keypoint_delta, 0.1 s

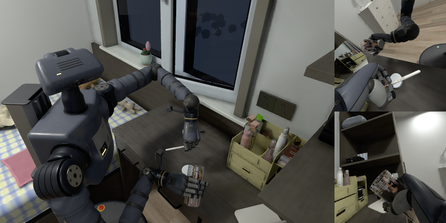R 135 750 567, 93 35 7, 29 -64 -71, 35, tips 15 22 125, 20 81 127, 4 63 125, -13 74 121, -28 82 109. L 87 756 775, -7 99 11, -4 -11 99, 0, tips 18 -36 106, 19 -54 108, 7 -45 65, -10 -42 58, -22 -41 53. Base. Camera 880, 0 57 82, 100 0 0

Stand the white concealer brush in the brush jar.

R506501494508491467493510485t499531493i501489500m500490496r500505501l501493501 L521461474498499508512501502t500497499i500503498m500500500r500500500l500500500 B500500500
